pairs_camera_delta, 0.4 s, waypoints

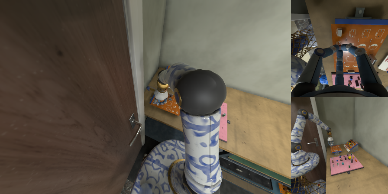R 100 41 733, 0 58 81, 82 -47 33, 3, tips 0 -9 147, 11 6 147, -6 4 146. Base. Camera 678, 0 -59 -81

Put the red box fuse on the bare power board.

position x=-2 y=+4 z=+8 rotation rx=+0.1 ry=+0.1 rz=+0.8 grip=-3 thumb thumb_x=+1 thumb_y=+9 thumb_z=-4 index index_x=-10 index_y=-10 index_z=-6 middle middle_x=+6 middle_y=-4 middle_z=-3 | base forward=+0 left=+0 turn_left=+0.0
